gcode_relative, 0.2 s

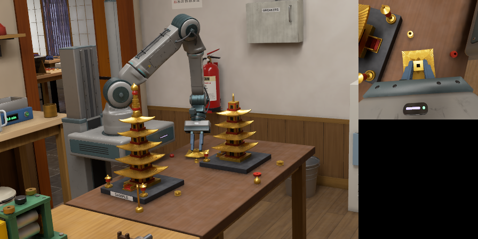R 246 263 33, 18 -46 -87, -93 -36 0, 25. Base. Camera 1372 -1442 631, -56 80 -22, 82 57 -6

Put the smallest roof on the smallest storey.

G91 G1 X1.0 Y-0.1 Z19.8 A0.0 B0.0 C0.0 S0.0
